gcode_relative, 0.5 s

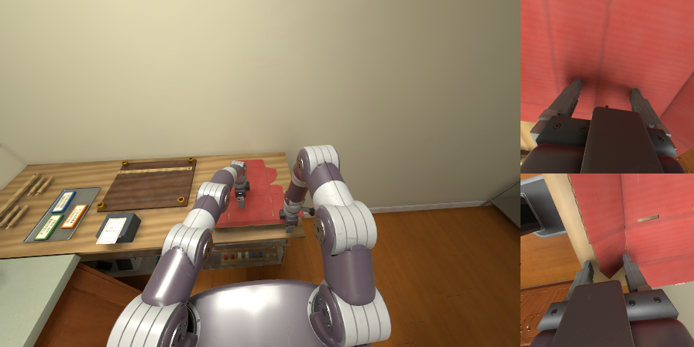R 431 -174 23, 2 0 -100, 100 -3 2, 56. L 604 36 15, 0 0 -100, -100 2 0, 91. Base. Camera 20 -8 840, 67 -6 -74, -9 -100 0

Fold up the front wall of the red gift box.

T1 G91 G1 X-3.6 Y-0.6 Z15.3 A0.0 B0.0 C0.0 S55.2
T2 G91 G1 X-21.7 Y-0.1 Z0.6 A0.4 B0.7 C-0.1 S91.0
